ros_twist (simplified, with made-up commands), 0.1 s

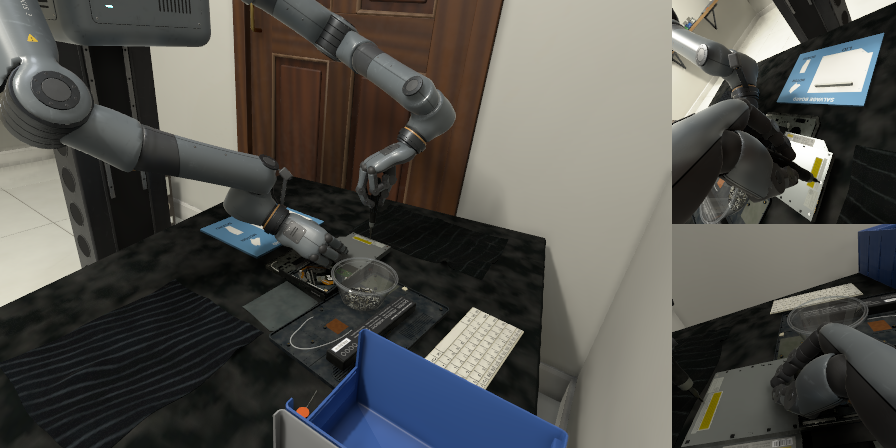R 471 158 533, 25 74 -63, 95 -32 1, 0, tips 17 42 122, 24 54 126, 6 44 71, -13 41 63. L 479 274 620, 3 -3 -100, 62 79 -1, 8, tips 16 -34 123, 24 -58 124, 6 -59 124, -14 -43 56. Base. Camera 883 -468 960, -50 74 -44, 81 59 7

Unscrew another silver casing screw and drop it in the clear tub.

right_twist: {linear: {x: 0.000, y: 0.000, z: 0.000}, angular: {x: 0.00, y: 0.00, z: 0.00}}
right_gripper: {position: 0.000}
right_thumb: {thumb_x: 0.000, thumb_y: 0.000, thumb_z: 0.000}
right_index: {index_x: 0.000, index_y: 0.000, index_z: 0.000}
right_middle: {middle_x: 0.000, middle_y: 0.000, middle_z: 0.000}
right_ring: {ring_x: 0.000, ring_y: 0.000, ring_z: 0.000}
left_twist: {linear: {x: -0.001, y: -0.009, z: 0.000}, angular: {x: 0.02, y: 0.01, z: 2.04}}
left_gripper: {position: 0.000}
left_thumb: {thumb_x: 0.000, thumb_y: 0.000, thumb_z: 0.000}
left_index: {index_x: 0.000, index_y: 0.000, index_z: 0.000}
left_middle: {middle_x: 0.000, middle_y: 0.000, middle_z: 0.000}
left_ring: {ring_x: 0.000, ring_y: 0.000, ring_z: 0.000}
cmd_vel: {linear: {x: 0.000, y: 0.000}, angular: {z: 0.00}}
